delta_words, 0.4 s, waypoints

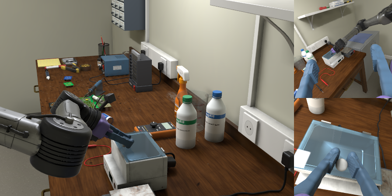R -60 483 955, 74 61 26, 33 1 -94, 14. L -617 180 1059, 87 11 -48, -48 -1 -88, 100. Camera 1418, 0 34 94, 100 0 0

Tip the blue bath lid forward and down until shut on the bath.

R right 0 open 21 L right 0
